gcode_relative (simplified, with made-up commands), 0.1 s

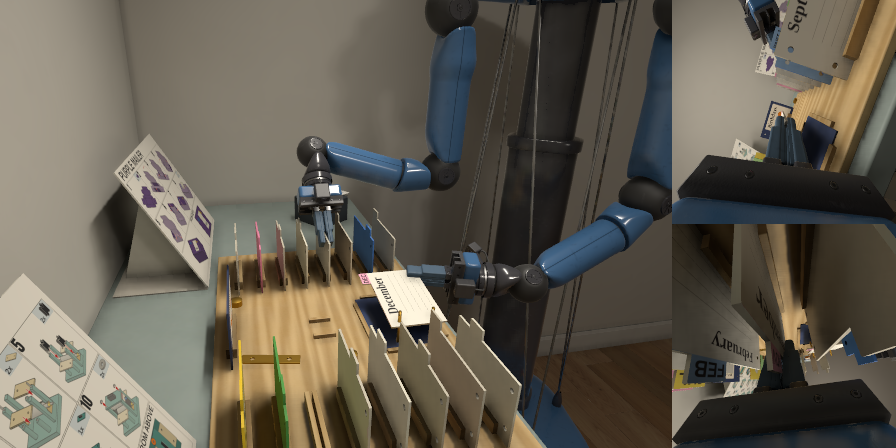R 382 -355 103, 54 47 -70, -66 75 0, 6. L 382 -156 72, 41 -91 4, -10 -8 -99, 2. Base. Camera 1171 103 489, -82 -45 -36, -49 87 1

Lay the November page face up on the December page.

T1 G91 G1 X0.0 Y0.0 Z0.0 A0.0 B0.0 C0.0 S0.5
T2 G91 G1 X0.0 Y-0.2 Z-7.0 A0.0 B0.0 C0.0 S0.0
